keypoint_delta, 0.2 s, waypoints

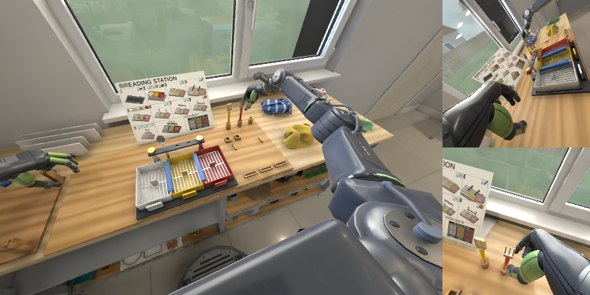R 123 430 668, -40 91 -11, -27 -1 96, 15, tips 15 26 124, 15 68 125, 7 44 75, -10 41 66, -22 39 59. L -476 394 233, 14 97 21, -55 25 -80, 41, tips 15 -19 124, 24 -75 125, 6 -75 125, -10 -40 66, -21 -39 59. Base. Camera 1375, 0 75 66, 100 0 0

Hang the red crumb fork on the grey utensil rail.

R493511499501500495498500503t500500500i500500500m500500499r500500500l501500499 L500500500497501496502499504t500500500r500500499l501500500 B500500500
